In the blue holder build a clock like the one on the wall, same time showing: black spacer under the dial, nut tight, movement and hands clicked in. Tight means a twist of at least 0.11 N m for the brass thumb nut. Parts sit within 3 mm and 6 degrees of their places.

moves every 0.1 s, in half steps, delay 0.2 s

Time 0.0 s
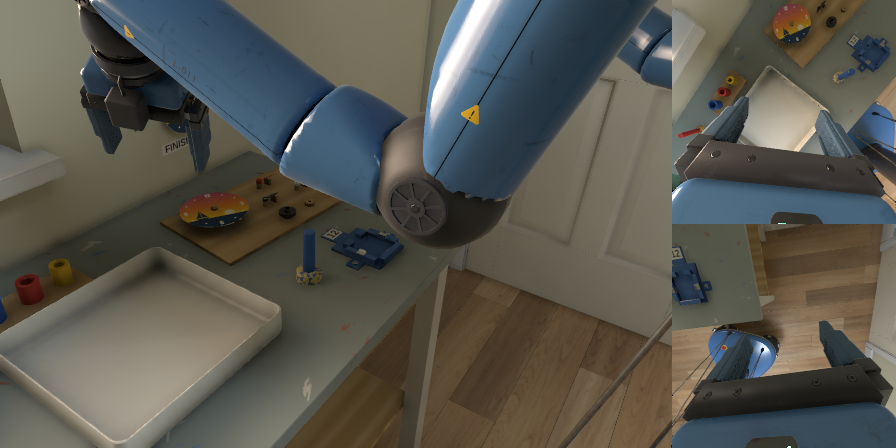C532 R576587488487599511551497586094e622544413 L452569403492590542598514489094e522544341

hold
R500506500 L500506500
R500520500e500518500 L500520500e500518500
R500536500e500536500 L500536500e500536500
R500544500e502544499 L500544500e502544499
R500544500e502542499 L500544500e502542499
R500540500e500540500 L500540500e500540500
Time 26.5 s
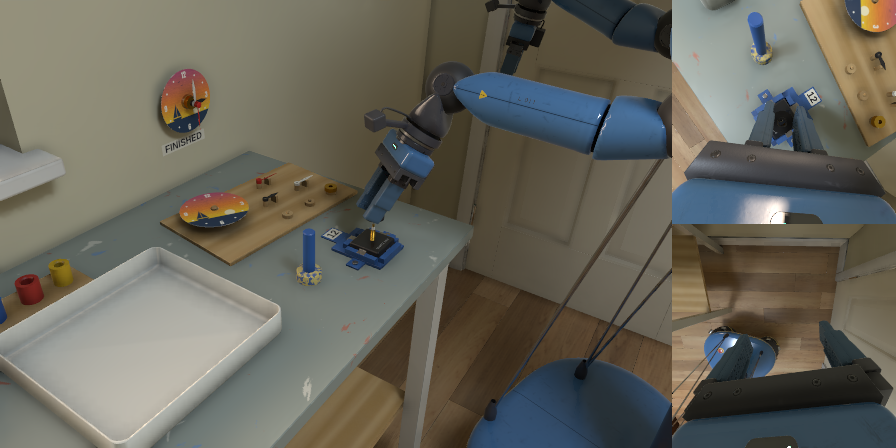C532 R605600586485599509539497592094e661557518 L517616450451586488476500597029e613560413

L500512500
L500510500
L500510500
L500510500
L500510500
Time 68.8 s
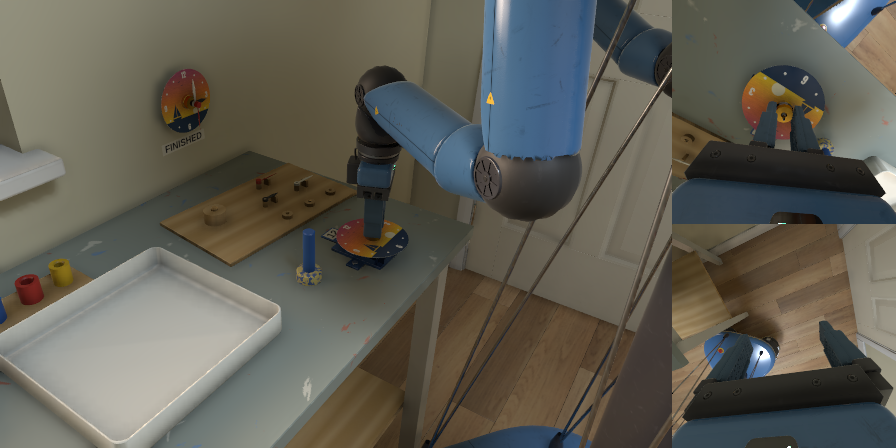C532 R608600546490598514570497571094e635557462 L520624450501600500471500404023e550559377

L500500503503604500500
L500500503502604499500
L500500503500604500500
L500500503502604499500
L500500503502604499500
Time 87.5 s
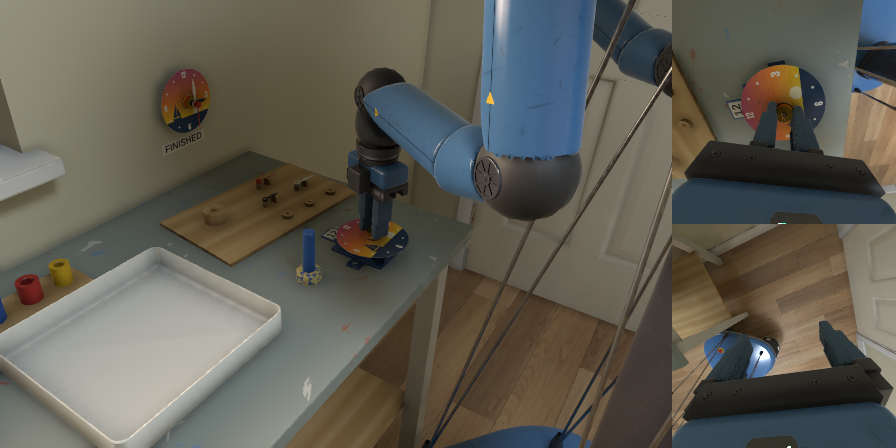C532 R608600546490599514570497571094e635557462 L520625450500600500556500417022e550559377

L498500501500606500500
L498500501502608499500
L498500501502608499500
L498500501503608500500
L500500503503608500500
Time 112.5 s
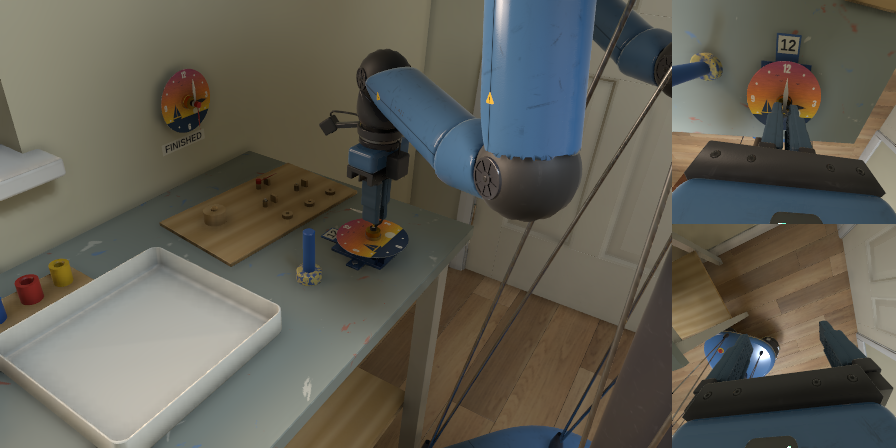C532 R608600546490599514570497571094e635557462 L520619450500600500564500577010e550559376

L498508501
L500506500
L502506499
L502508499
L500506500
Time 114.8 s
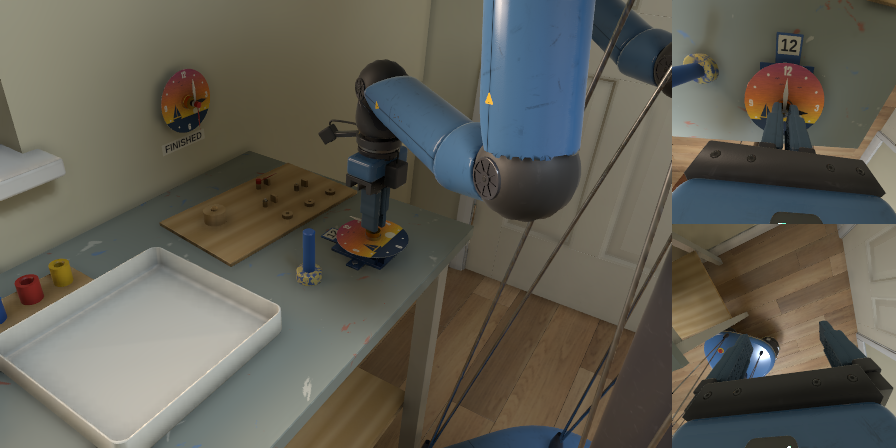C532 R608600546490599514570497571094e635557462 L520622450500600500564500577010e550559376

hold
hold
L500498500500500500510
L502500499
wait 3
L500500500
hold
hold
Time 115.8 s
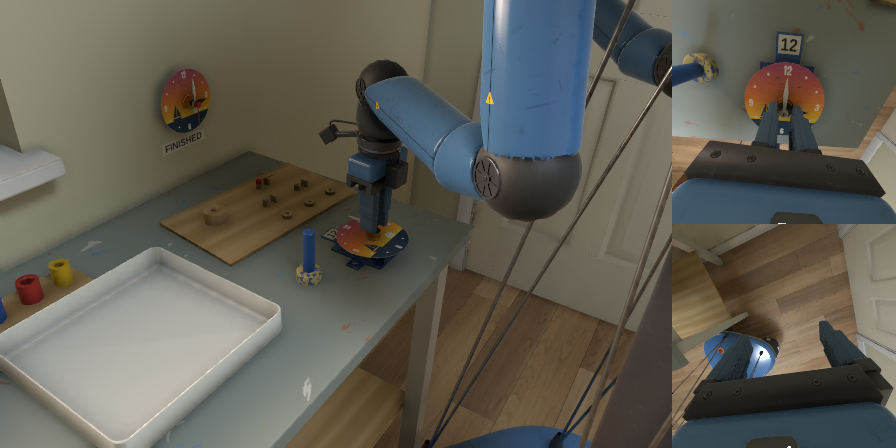C532 R608600546490599514570497571094e635557462 L520622450500600500564500577020e550559376

hold
L500480500500500500503
L498462501501496502505
L489460509505476503500
L479468519510452503500
L473476527512436503500
L471484531515428503500
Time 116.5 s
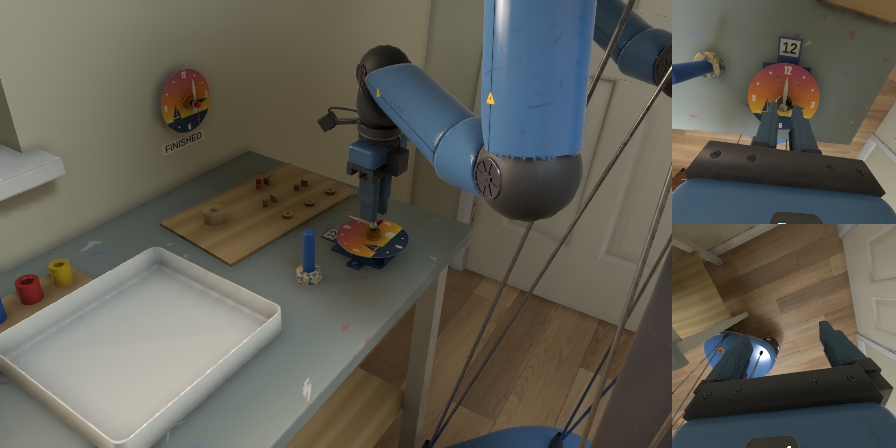C532 R608600546490599514570497571094e635557462 L519616451498600502558500582020e550559376

L469486532518424504500
L466486532520422500500
L468486530520424497500
L468486530522424495503
L469486532523424494500
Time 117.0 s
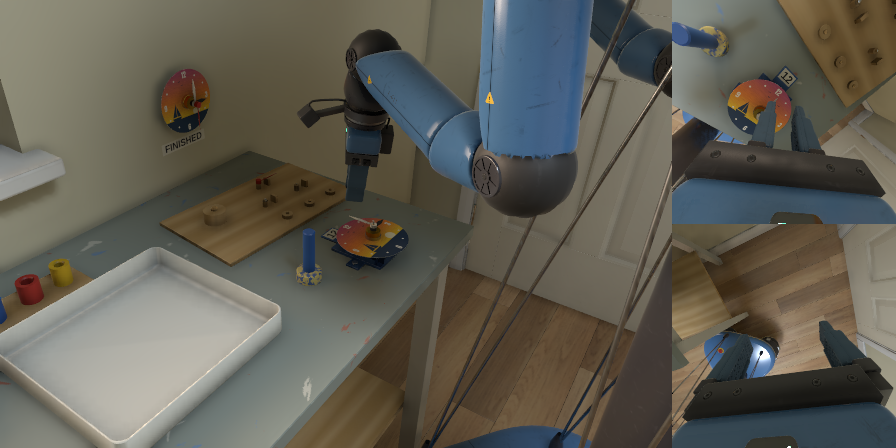C532 R608600546490599514570497571094e635557462 L511611459492599514494486599025e550560379

L469486532524424491500
L469488532523426487500
L468488530523426484504
L468490530522424483500
L469492532522422480500
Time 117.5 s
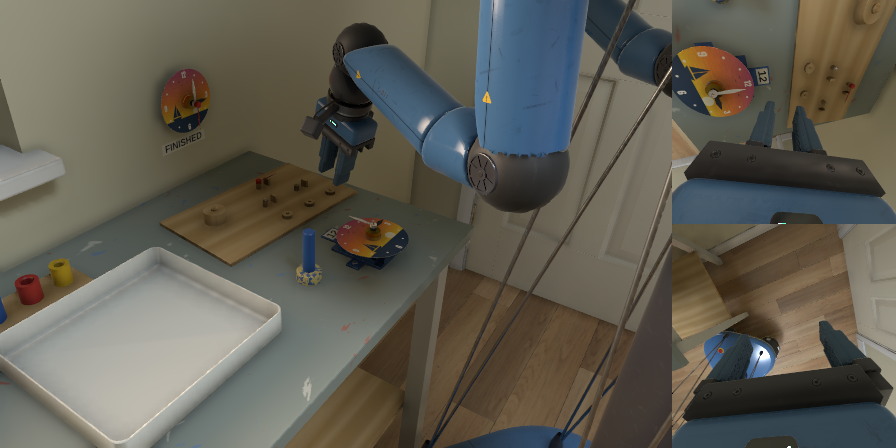C532 R608600546490599514570497571094e635557462 L502607468485595526430471565028e550560383

L468496530520422480500
L465498530518422478500
L468500530517422476500
L468502530514422476500
L467506529510422474500
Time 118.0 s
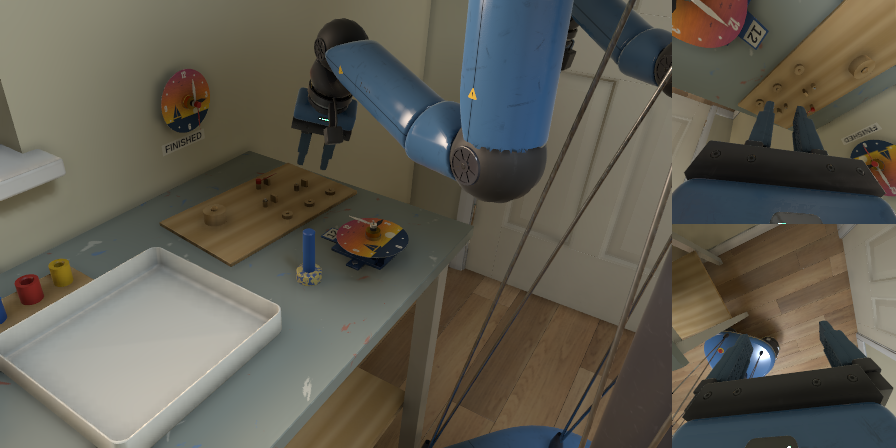C532 R608600546490599514570497571094e635557462 L492606477480593532402484487029e545562392

L468508528509422473500
L468510528509422473500
L471512528506424472500
L473514527503426472500
L471516525502426473500
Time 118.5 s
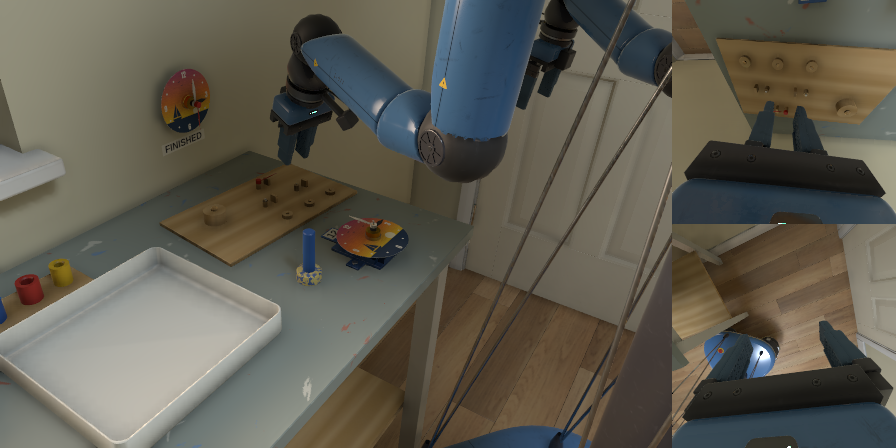C532 R608600546490599514570497571094e635557462 L484608484482594527431507428029e538562402

L471516525497424474500
L471516525494424477500
L471516525494424479500
L471516525494424482500
L473516524490426485500
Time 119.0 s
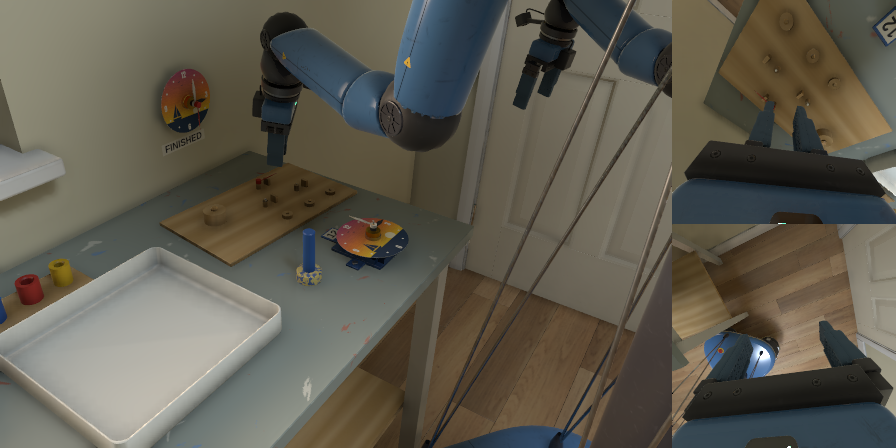C532 R608600546490599514570497571094e635557462 L476612492490598516499516401029e528559417

L473516524489426486500
L476514521491434489500
L481512518492446493500
L487518510495464497500
L494522505499482498500
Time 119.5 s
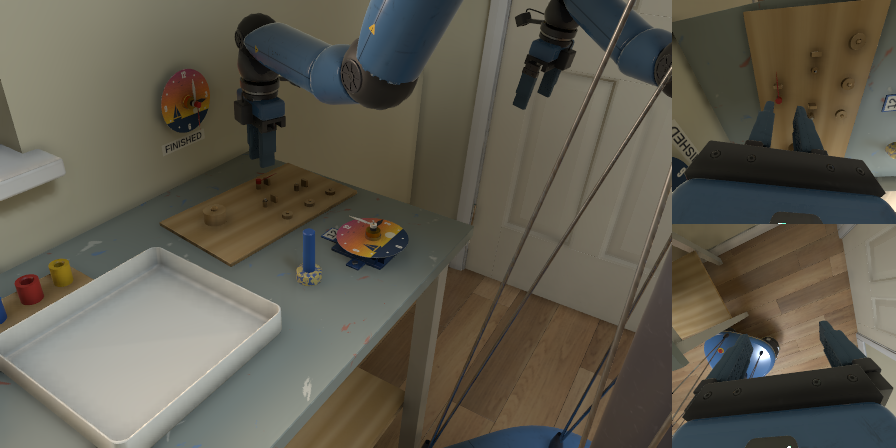C532 R608600546490599514570497571094e635557462 L469617498498600503564504423029e517551432

L498516501500494500500
hold
L500498500500500500500
hold
hold
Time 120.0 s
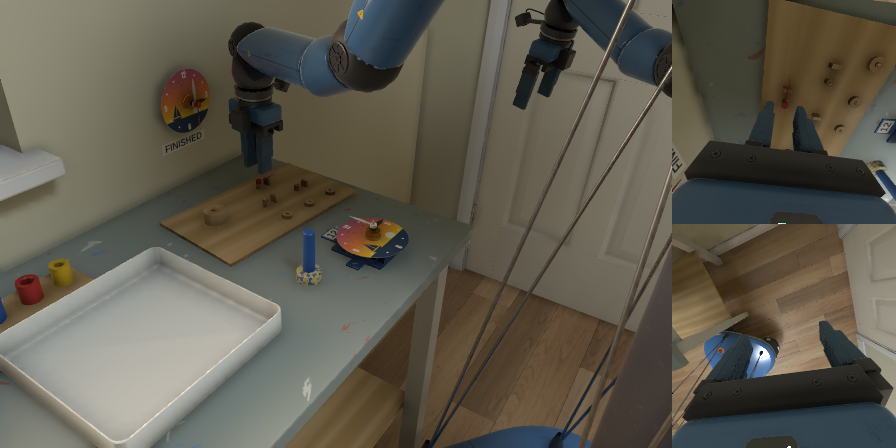C532 R608600546490599514570497571094e635557462 L467621500500600500576501435029e513548436

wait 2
L500510497500500500496
L500522497500498500493
L500528497
L499526498
L502522499
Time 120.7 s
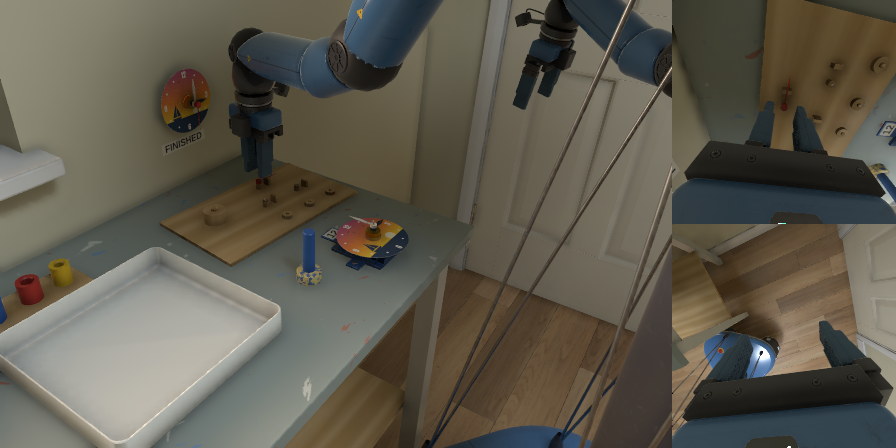C532 R608600546490599514570497571094e635557462 L467624500500600500577500436026e513548436

L502514499
L500506500
hold
L500500500
hold
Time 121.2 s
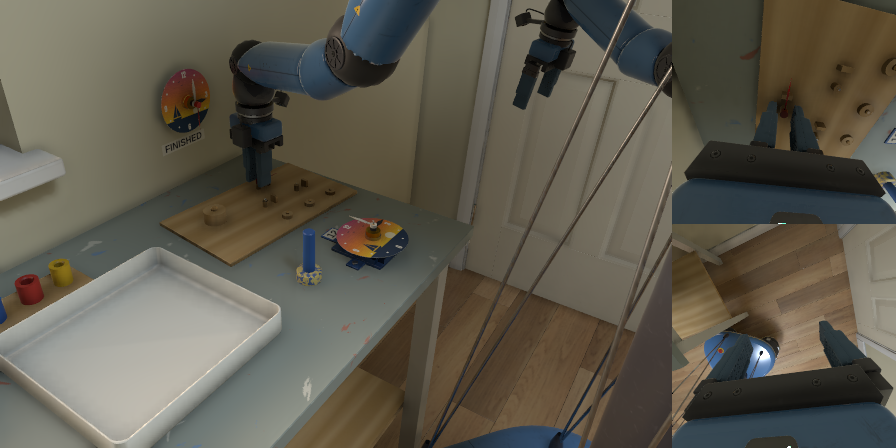C532 R608600546490599514570497571094e635557462 L467629500500600500577500436022e512547438

L500500500500500500478
hold
hold
hold
hold
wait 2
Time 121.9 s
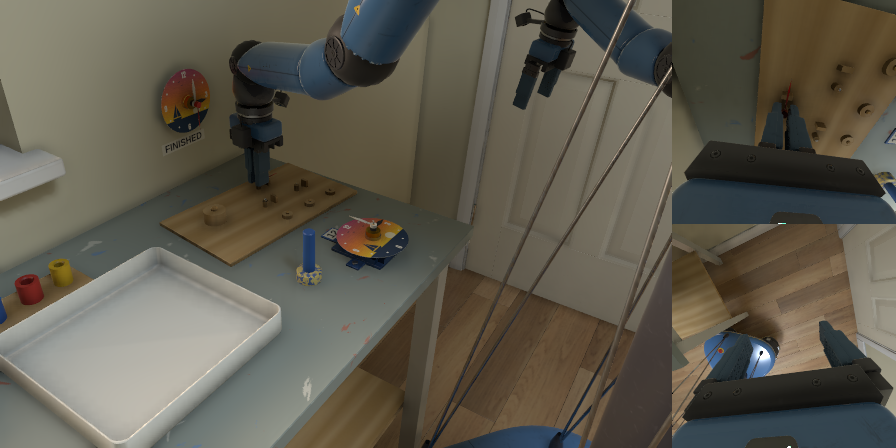C532 R608600546490599514570497571094e635557462 L467629500500600500577500436010e512547438

hold
L502478499
L506458495504504502500
L519452482511516507500
L534454468514528512500
L548454457519536518500
L556454451523542523500
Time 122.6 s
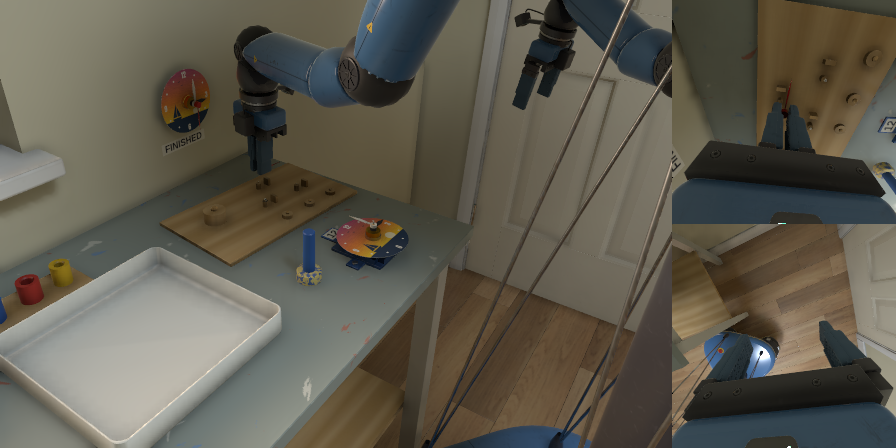C532 R608600546490599514570497571094e635557462 L469620497496600506571507430010e517551431

L565454444521550524500
L573456438517556528500
L580466427508560527500
L588480418496566524500
L590498417484568515500
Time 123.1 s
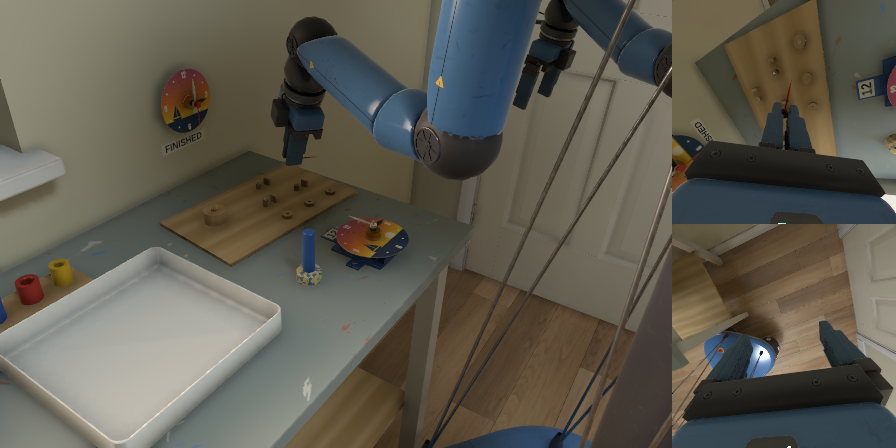C532 R608600546490599514570497571094e635557462 L487608482482594528530533410010e538562402

L583514422472564507500
L577524427466558499500
L572530430464556493500
L563530438466550489500
L555526447473544488500
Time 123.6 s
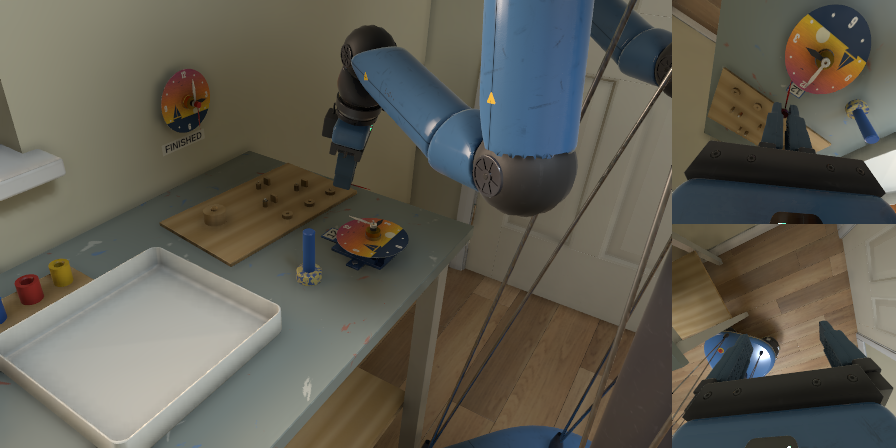C532 R608600546490599514570497571094e635557462 L509610461489598518472514405010e550560380

L540524461481532489500
L523528477489518493500
L510522490495508497500
hold
hold
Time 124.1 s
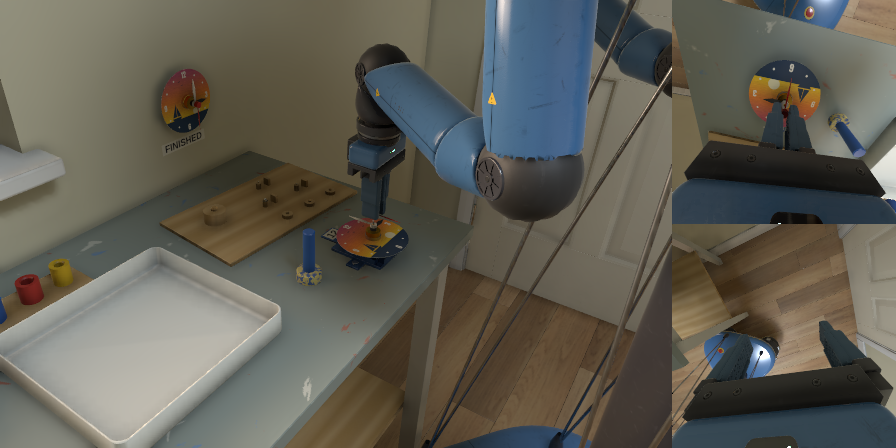C532 R608600546490599514570497571094e635557462 L520617450500600501445501417010e550559376

L500500500
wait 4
L500504500
L502508499
L502510499
L500508500
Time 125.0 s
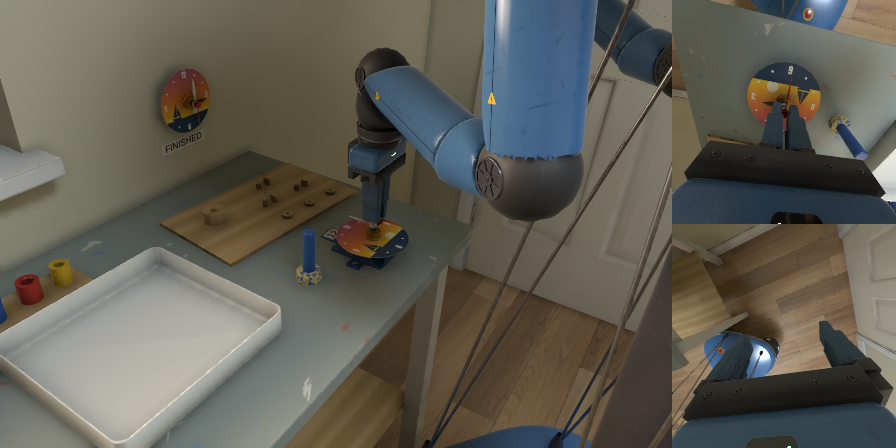C532 R608600546490599514570497571094e635557462 L520618450500600501444501417010e550559376

hold
L500506500
L500508500
L500510500
L500510500498500501500
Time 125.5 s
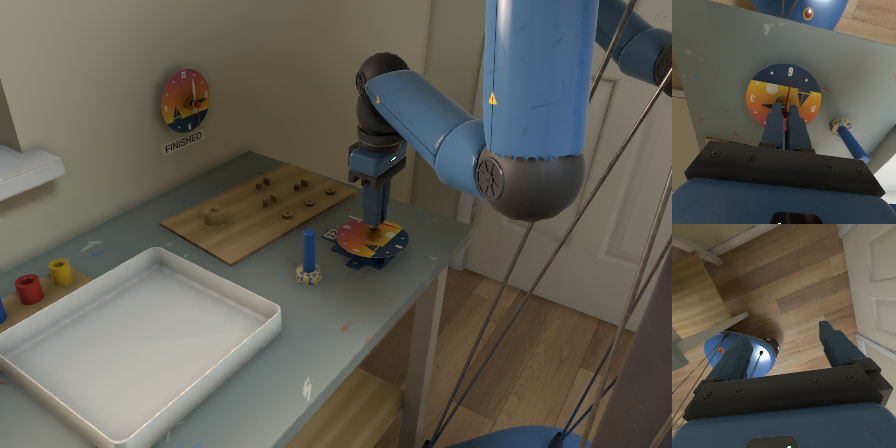C532 R609600546490598514570497571094e635557462 L521619450500600501445501417010e550559376

L498500501500500500500
hold
hold
hold
hold
hold
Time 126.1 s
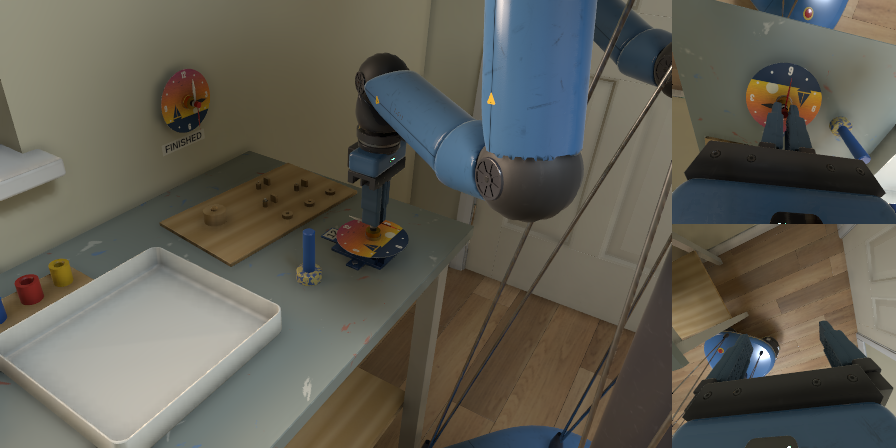C532 R608600546490599514570497571094e635557462 L520620450500600501444501417010e550559376

hold
hold
L502500499
hold
hold
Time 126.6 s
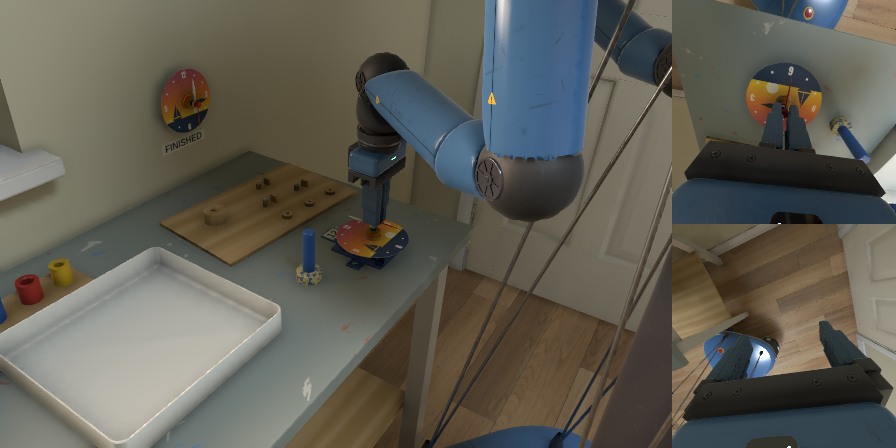C532 R608600546490599514570497571094e635557462 L520619450500600501445501417010e550559376

L500502500
L500506500
L502508499
L502506499
hold
hold
